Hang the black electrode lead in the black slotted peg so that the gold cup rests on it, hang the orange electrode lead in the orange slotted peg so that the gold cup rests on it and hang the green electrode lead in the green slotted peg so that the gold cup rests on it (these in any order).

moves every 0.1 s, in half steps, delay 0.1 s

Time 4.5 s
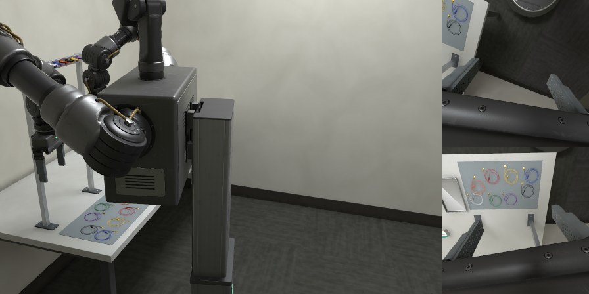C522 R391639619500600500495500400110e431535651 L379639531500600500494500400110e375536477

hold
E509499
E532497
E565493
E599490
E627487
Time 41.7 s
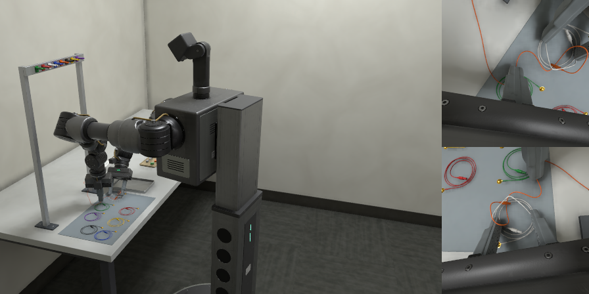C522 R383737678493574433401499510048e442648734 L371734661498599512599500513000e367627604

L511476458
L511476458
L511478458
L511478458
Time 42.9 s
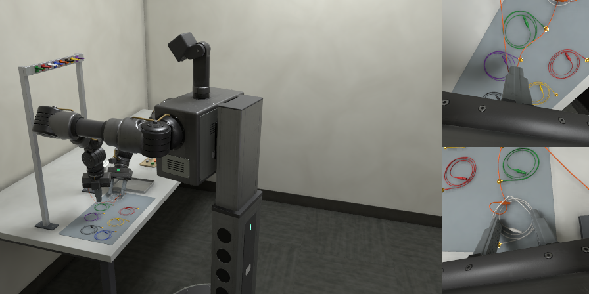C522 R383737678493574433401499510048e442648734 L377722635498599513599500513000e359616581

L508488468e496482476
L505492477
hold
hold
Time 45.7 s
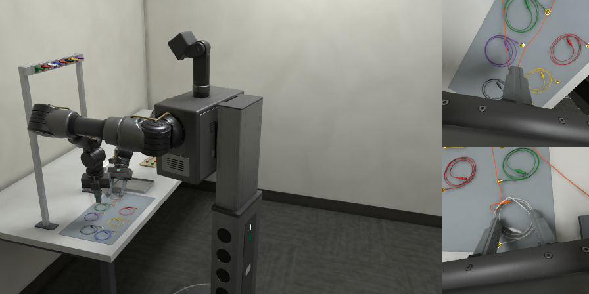C522 R383737678493574433401499510048e442648733 L379719630498599512599500513000e358613578

hold
hold
hold
hold
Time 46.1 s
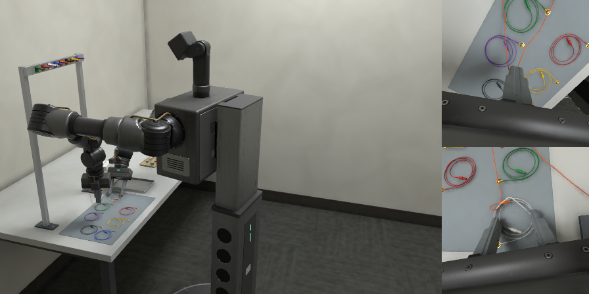C522 R383737678493574433401499510048e442648733 L379719630498599512599500513000e358613578

hold
hold
hold
hold
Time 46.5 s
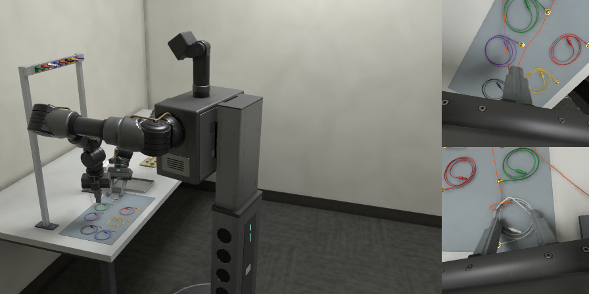C522 R383737678493574433401499510048e442648733 L379719630498599512599500513000e358613578

hold
hold
hold
hold
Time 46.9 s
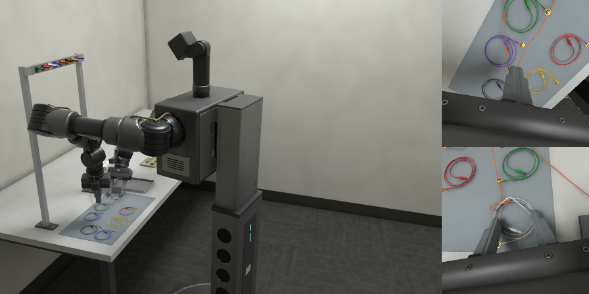C522 R383737678493574433401499510048e442648733 L379719630498599512599500513000e358613578

hold
hold
hold
hold
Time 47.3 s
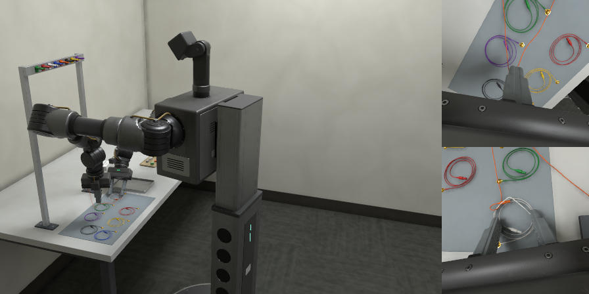C522 R383737678493574433401499510048e442648733 L379719630498599512599500513000e358613578

hold
hold
hold
hold
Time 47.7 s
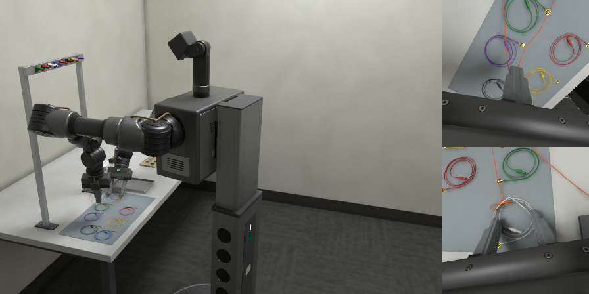C522 R383737678493574433401499510048e442648733 L379719630498599512599500513000e358613578

hold
hold
hold
hold
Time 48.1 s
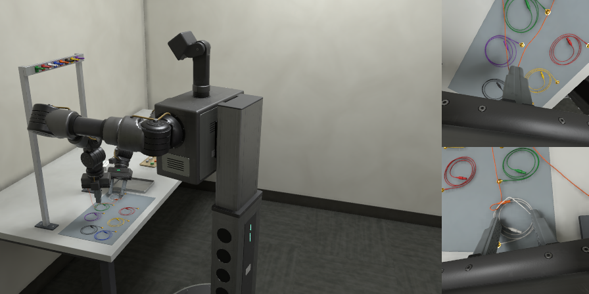C522 R383737678493574433401499510048e442648733 L379719630498599512599500513000e358613578

hold
hold
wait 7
L506500500
L515500499
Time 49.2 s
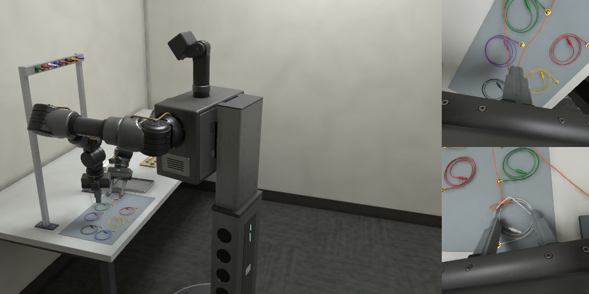C522 R383737678493574433401499510048e442648733 L379719630498599512599500513000e358613578

L529500498
L542502498
L554502496
L561500498
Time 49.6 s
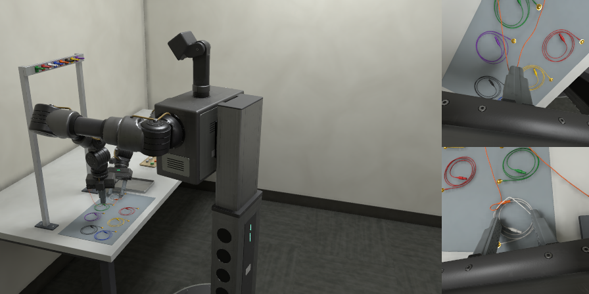C522 R383737678493574433401499510048e442648733 L385720630498599512599500513000e358614580

L563500497
L563500497
L564502495
L562500496e514502546
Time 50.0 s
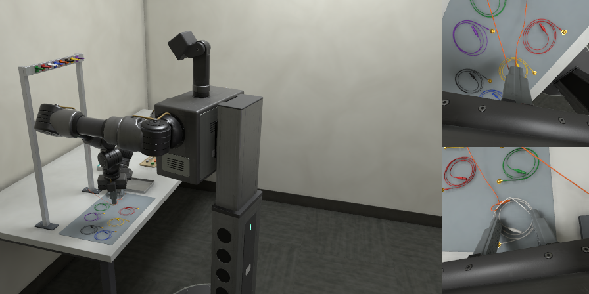C522 R383737678493574433401499510048e442648733 L397720629498599513599500513000e360616586

L559500494e516500547
L551498493
L538500493
L522498497
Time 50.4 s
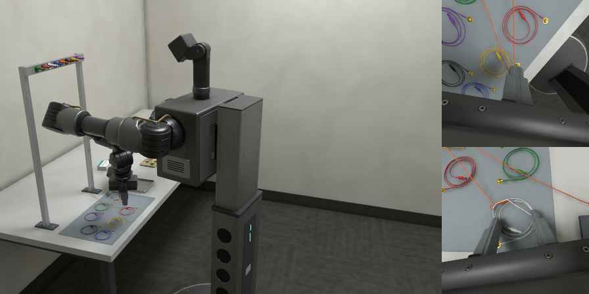C522 R383737678493574433401499510048e442649734 L408720628498599513599500513000e363617595

L512500498
hold
hold
hold
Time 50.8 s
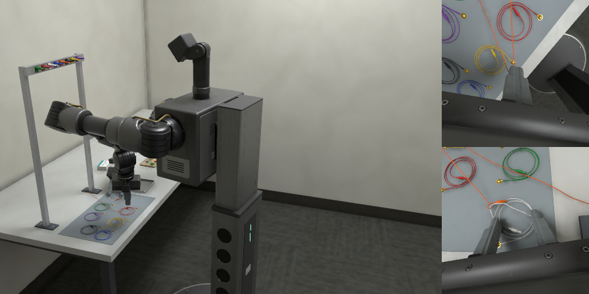C522 R383737678493574433401499510048e442648734 L410719627498599512599500513000e364617599

hold
hold
hold
hold
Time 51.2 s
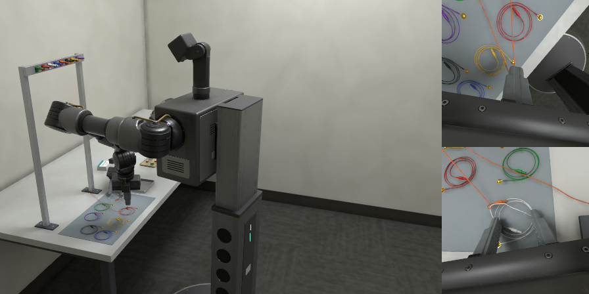C522 R383737678493574433401499510048e442649734 L410719627498599512599500513000e364617598

hold
hold
hold
hold
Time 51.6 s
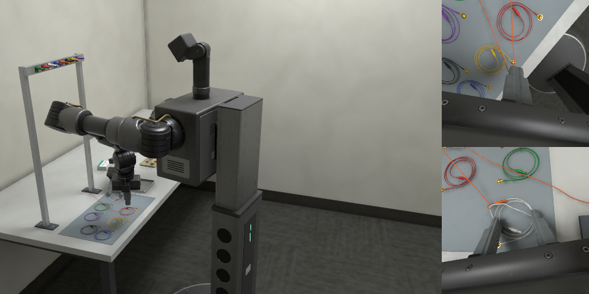C522 R383737678493574433401499510048e442649734 L410719627498599512599500513000e364617598

hold
hold
hold
hold
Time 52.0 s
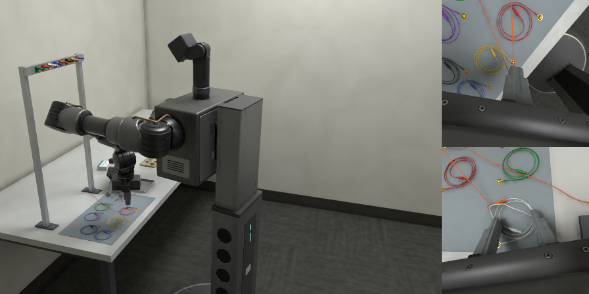C522 R383737678493574433401499510048e442649734 L410719627498599512599500513000e364617598

hold
hold
hold
hold
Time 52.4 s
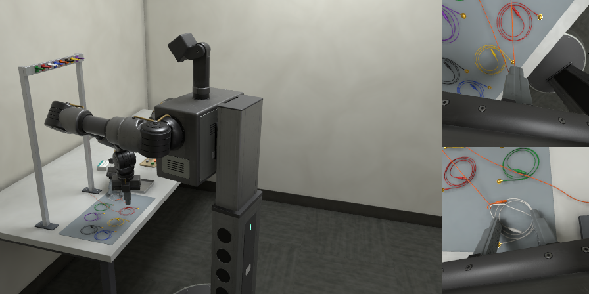C522 R383737678493574433401499510048e442649734 L410719627498599512599500513000e364617598

hold
hold
hold
hold
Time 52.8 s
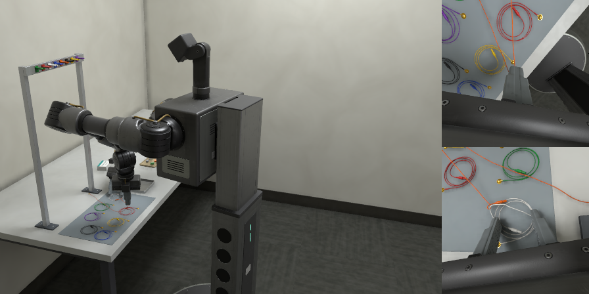C522 R383737678493574433401499510048e442649734 L410719627498599512599500513000e364617598

L503500497
L507500491
L512500485
L515498482
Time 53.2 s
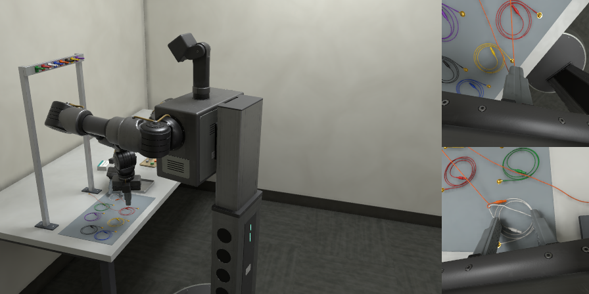C522 R383737678493574433401499510048e442649734 L411719626498599512599500513000e364617599

L517498481
L517498481
L514498485
L511498488
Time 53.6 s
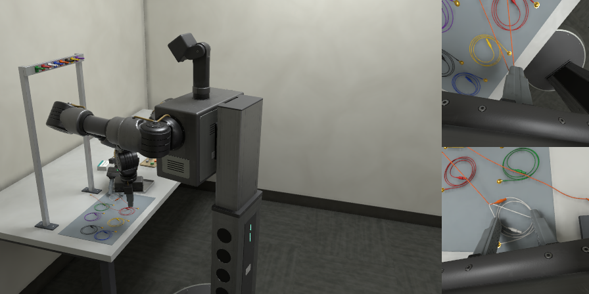C522 R383737678493574433401499510048e442649734 L414719623498599513599500513000e365618601

hold
hold
hold
hold
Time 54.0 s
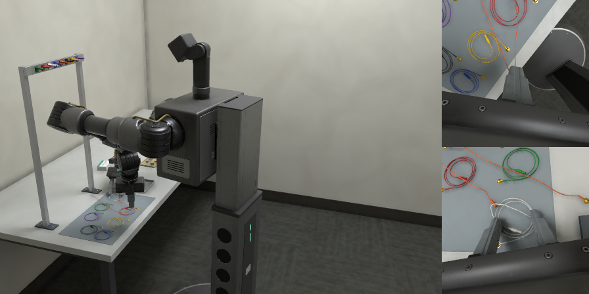C522 R383737678493574433401499510048e442649734 L415719622498599512599500513000e365618601

hold
hold
hold
hold
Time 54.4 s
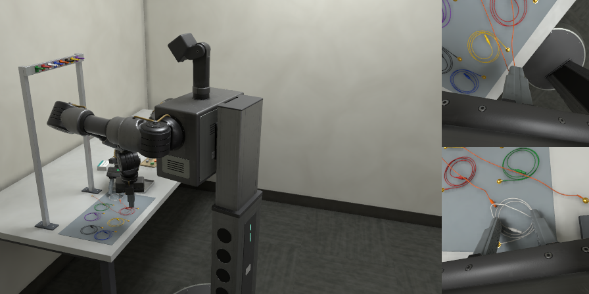C522 R383737678493574433401499510048e442649734 L415719622498599512599500513000e365618601

hold
hold
hold
L497496503
L493490509
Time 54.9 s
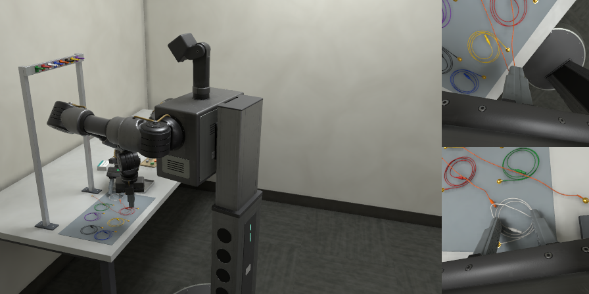C522 R383737678493574433401499510048e442649734 L415719622498599512599500513000e365618601

L488480519
L483472529
L476464536
L473460539
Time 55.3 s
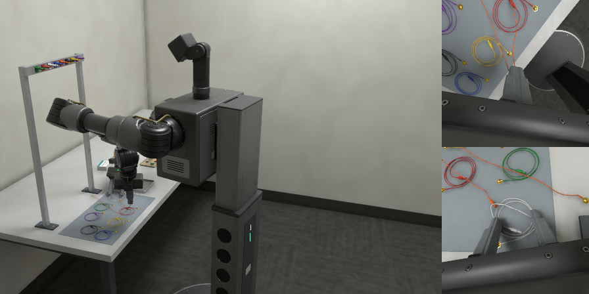C522 R383737678493574433401499510048e442649734 L413716625498599512599500513000e365613600

L473456539
L474456541
L474456541e509450495
L475456538
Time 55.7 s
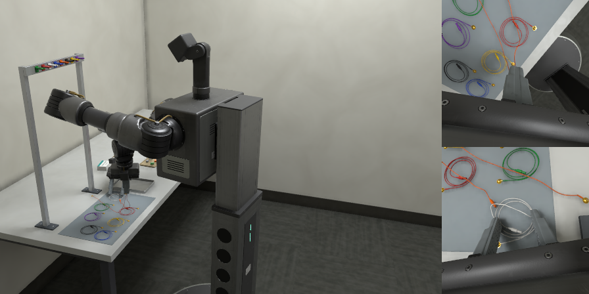C522 R383737678493574433401499510048e442649734 L408707633498599512599500513000e366604598

L476454536502500499500
L476452536
L476450534
L477450531499500498500
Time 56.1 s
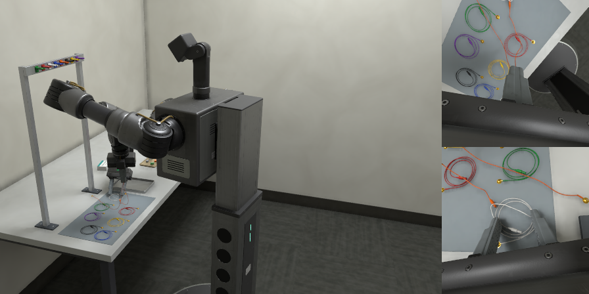C522 R383737678493574433401499510048e442649734 L403698640498599513599500513000e367596596

L480446528499500496500
L483444523
L486440515501500496500
L494440506
